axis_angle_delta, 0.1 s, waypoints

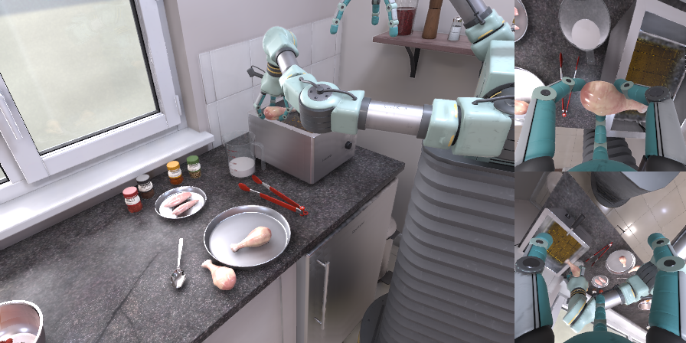R 382 34 1434, 0 0 -100, 0 100 0, 142, tips 0 -82 147, 71 41 147, -71 41 147. L 655 43 1163, 23 -16 -96, 42 -87 25, 50, tips 0 32 146, 28 -16 146, -30 -16 146. Camera 166 945 1613, 44 -71 -55, -87 -49 -6

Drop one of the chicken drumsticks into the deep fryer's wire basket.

right position: -0.1 0.1 0.0; rotation: 0.69 -0.70 -0.19 0.1
left position: 0.5 -7.4 0.1; rotation: -0.54 -0.55 0.64 1.9; gripper: 3.6; thumb: 0.0 -1.1 -0.3; index: -1.2 0.7 -0.4; middle: 1.2 0.9 -0.5
